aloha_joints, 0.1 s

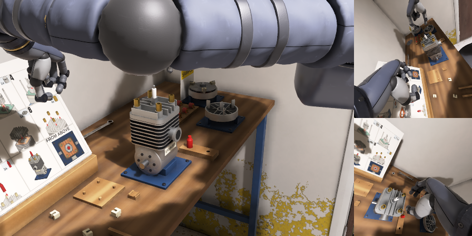R joints 114 19 -107 121 75 -93 127, 453 -51 1091, 0 0 -100, 89 -45 0, 32, tips 14 23 125, 24 70 125, 6 71 125, -10 40 66, -21 39 59. L joints 97 43 -96 69 129 -74 -67, 599 211 1093, 0 0 -100, -2 100 0, 12, tips 17 -28 106, 17 -67 108, 7 -43 74, -10 -40 66, -22 -39 59. Torso joints 753. Base. Camera 175 841 1380, 24 -88 -42, -97 -25 -1
[1.685, 0.748, -1.677, 1.210, 2.248, -1.289, -1.175, 0.13, 0.017, -0.028, 0.106, 0.017, -0.067, 0.108, 0.007, -0.043, 0.074, -0.010, -0.040, 0.066, -0.022, -0.039, 0.059, 1.986, 0.330, -1.874, 2.107, 1.311, -1.618, 2.223, 0.34, 0.014, 0.023, 0.125, 0.024, 0.070, 0.125, 0.006, 0.071, 0.125, -0.010, 0.040, 0.066, -0.021, 0.039, 0.059, 0.753, 0.000, 0.000, 0.000]

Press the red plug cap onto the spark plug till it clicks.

[1.685, 0.747, -1.678, 1.211, 2.248, -1.289, -1.174, 0.13, 0.017, -0.028, 0.106, 0.017, -0.067, 0.107, 0.007, -0.043, 0.074, -0.010, -0.040, 0.066, -0.021, -0.039, 0.059, 1.988, 0.509, -1.881, 2.252, 1.164, -1.439, 1.899, 0.34, 0.015, 0.023, 0.125, 0.024, 0.070, 0.126, 0.006, 0.071, 0.126, -0.010, 0.040, 0.066, -0.021, 0.039, 0.060, 0.753, 0.000, 0.000, 0.000]
